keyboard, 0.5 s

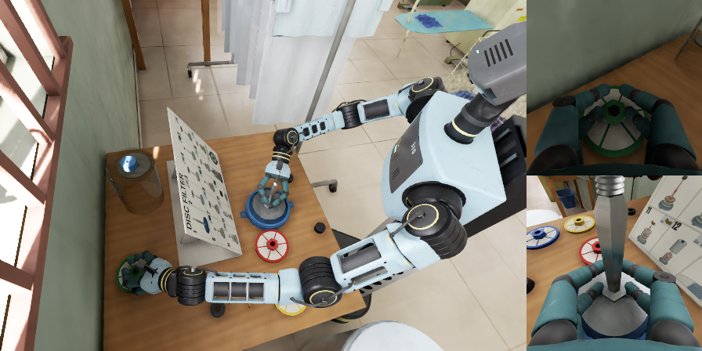R 128 778 445, -19 50 -85, -98 1 22, 11, tips 19 -15 129, 19 12 128, -19 22 130, -19 -23 131. L -256 812 219, -82 50 29, 34 0 94, 11, tips 19 14 129, 19 -13 129, -19 -23 131, -19 23 131. Base. Camera 848, 11 81 57, 99 -13 0

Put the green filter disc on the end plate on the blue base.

R> f11 x7 thumb 0 -4 2 index 0 7 3 middle 0 6 3 ring 0 -6 3 L> z9 thumb 0 11 5 index 0 -16 7 middle 0 -15 7 ring 0 15 7
